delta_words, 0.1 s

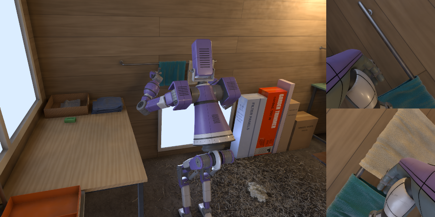R 292 514 2100, -89 5 46, 46 6 89, 43, tips 15 18 124, 21 76 125, 4 76 125, -12 76 121. L -37 516 1996, 46 6 88, 89 -6 -46, 44, tips 15 -17 124, 21 -76 125, 4 -76 126, -13 -76 122. Base. Camera 837, 1 40 92, 100 -2 0

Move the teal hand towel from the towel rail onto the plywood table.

R left 9 up 1 away 15 tipaway 1 open 1t500500500i500500500m500500500r500500500 L right 6 up 2 away 22 tipaway 1 cw 1t500500500i500500500m500500500r500500500 B500500500
